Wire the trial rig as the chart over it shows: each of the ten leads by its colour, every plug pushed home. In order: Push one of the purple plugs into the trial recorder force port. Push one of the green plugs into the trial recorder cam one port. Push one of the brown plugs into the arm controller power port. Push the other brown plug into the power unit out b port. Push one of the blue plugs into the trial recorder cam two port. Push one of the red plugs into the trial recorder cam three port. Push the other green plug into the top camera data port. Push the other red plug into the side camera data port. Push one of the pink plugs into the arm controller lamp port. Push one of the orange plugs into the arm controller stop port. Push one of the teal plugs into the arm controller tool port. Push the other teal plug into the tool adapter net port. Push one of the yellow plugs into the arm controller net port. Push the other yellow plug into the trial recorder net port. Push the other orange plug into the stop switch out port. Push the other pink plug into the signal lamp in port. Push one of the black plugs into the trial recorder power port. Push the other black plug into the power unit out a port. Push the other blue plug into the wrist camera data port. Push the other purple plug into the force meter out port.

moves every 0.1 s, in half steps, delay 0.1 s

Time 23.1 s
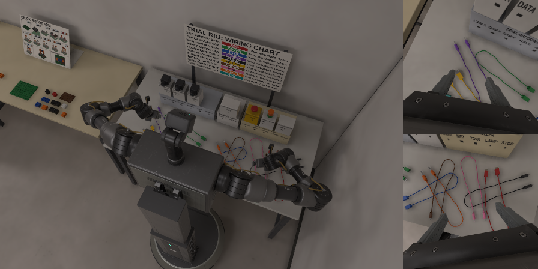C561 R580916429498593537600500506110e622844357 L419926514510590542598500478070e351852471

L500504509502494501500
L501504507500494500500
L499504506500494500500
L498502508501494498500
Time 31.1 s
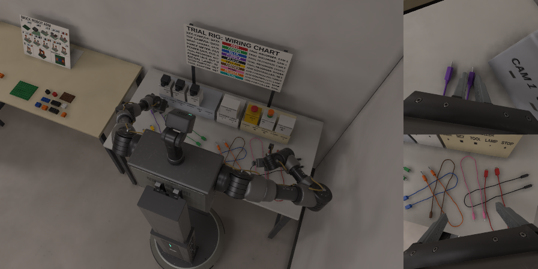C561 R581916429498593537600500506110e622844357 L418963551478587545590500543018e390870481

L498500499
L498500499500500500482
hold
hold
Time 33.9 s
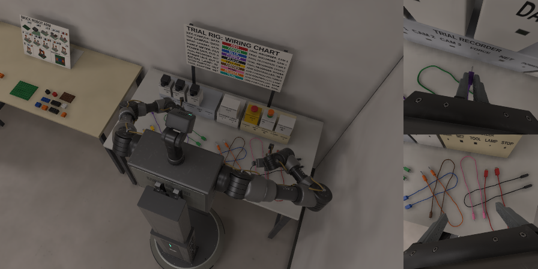C561 R581916429498593537600500506110e622844357 L468948530516587547594501467012e395867485

L515506527
L505500516500500500500
hold
hold
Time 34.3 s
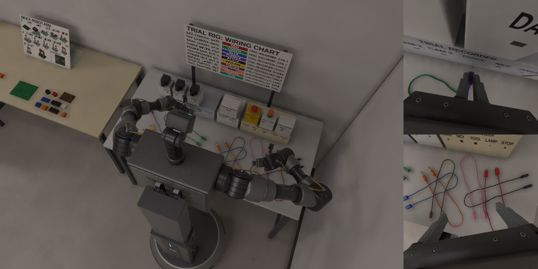C561 R580916430498593537600500506110e622844357 L471950535518587546593500463012e399866486

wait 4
L500500509
L500500516
L501500519
L505500516
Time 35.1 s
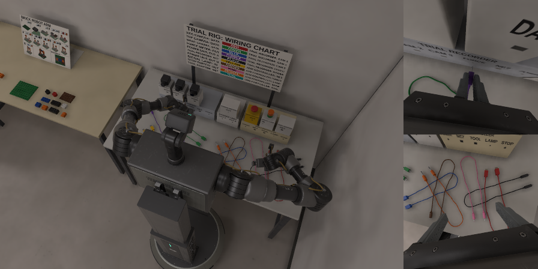C561 R580916429498593537600500506110e622844357 L471950536518587547593500463012e400866487

L505500516
L506498515
L505498516
L506498522
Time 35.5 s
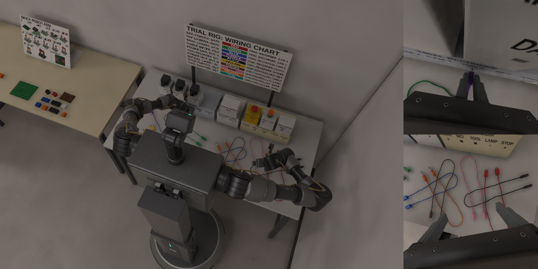C561 R581916429498593537600500506110e622844357 L472950539518587546593500463012e403866487

L508498523
L507498524
L506500522
hold
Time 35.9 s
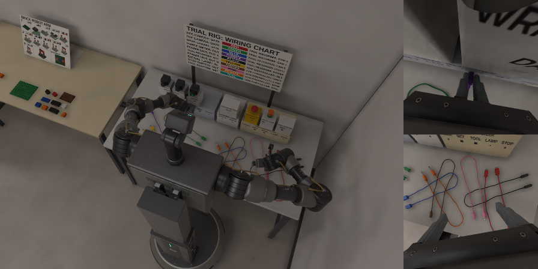C561 R580916429498593537600500506110e622844357 L473950541518587545593500463012e405865488

L505498516
hold
hold
L501498507
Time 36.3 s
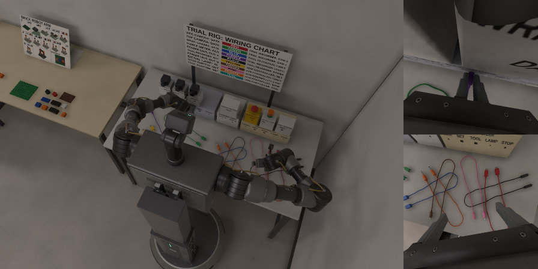C561 R580916429498593537600500506110e622844357 L473950541518588545593500463012e406865488

L496498498
L497498496
hold
hold
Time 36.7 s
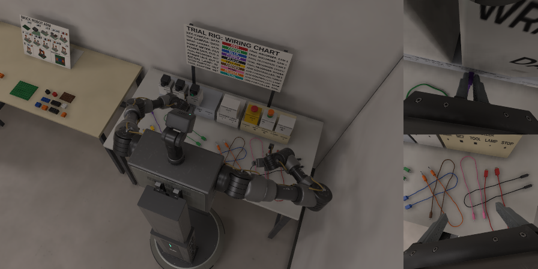C561 R581916430498593537600500506110e622844357 L473950541518587546593500463012e404866487

L497498496500500500514
L497498496500500500513
hold
hold
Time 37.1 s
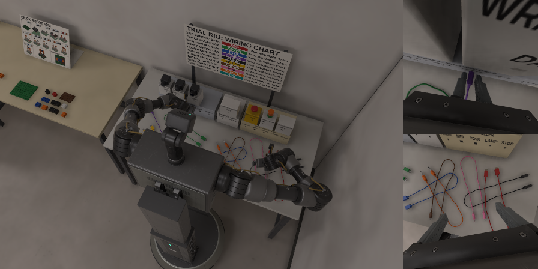C561 R581916430498593537600500506110e622844357 L473950541518587547593500463026e403866487

L499498497
L498482483500502500500
L493464467500506500500e468484505
L493454451500518500500
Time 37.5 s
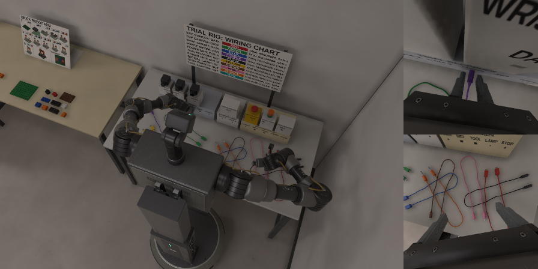C561 R581916430498593537600500506110e622844357 L473948539519587547593500463025e402866487

L497452443500530500503
L504464443500538500500
L511474451500538500500
L516486459499540502500
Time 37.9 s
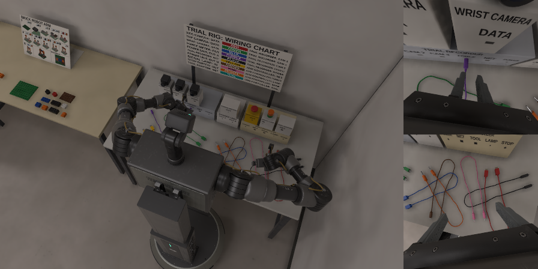C561 R580916429498593537600500506110e622844357 L472939529527586543585500447025e392861488

L518490467499540502500
L519494469500540500500
L521496470498538499500
L523498471498538499500e502488508
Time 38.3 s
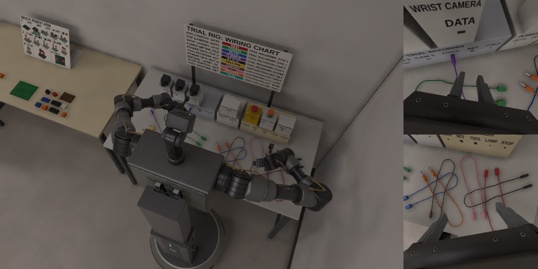C561 R581916429498593537600500506110e622844357 L475937521537587534567501426028e389859489

L523498474500538500503e506486510
L523500474500538500500e507488508
L522500473500538500500
L521500475500538500500
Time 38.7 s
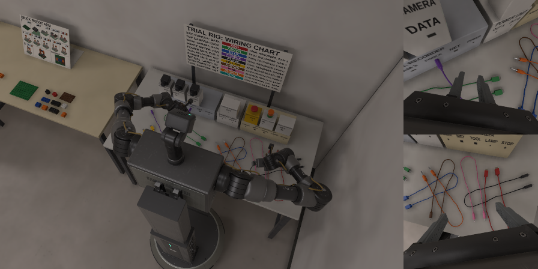C561 R581916430498593537600500506110e622844357 L481937515545587521541500409031e390856490

L521500475500538500500
L519500474498538499500
L519500474498538499500
L521500475500538500500
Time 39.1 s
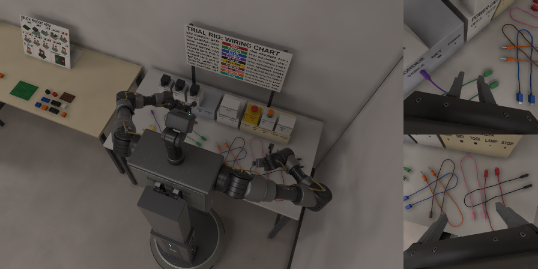C561 R580916429498593537600500506110e622844357 L484937510549587509518500402031e393855491

L522502473500538500503
L519506474500538500500
L519506474500538500500
L518510476500538500500
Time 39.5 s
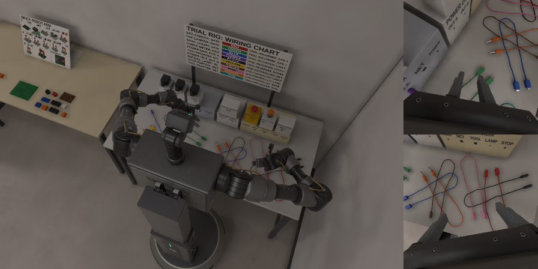C561 R581916429498593537600500506110e622844357 L489937505550586495491500400034e398854493

L519516474500538500500
L516530475500538500500
L516540475500538500500
L517548477500538500500
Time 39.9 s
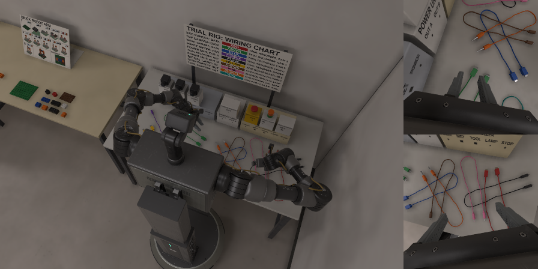C561 R580916429498593537600500506110e622844357 L493942499546586480461500408034e409855494

L517548477500536500500
L513540480502528501500
L510530485502518501500
L505518491
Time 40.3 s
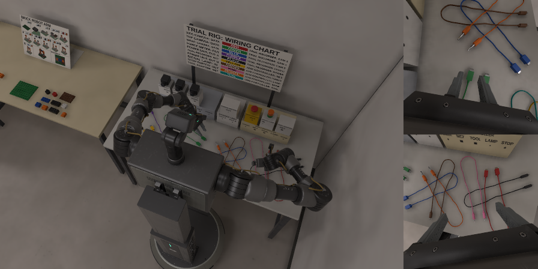C561 R581916430498593537600500506110e622844357 L496950495541586471442500418034e419857492

L502506496500502500500
hold
hold
hold
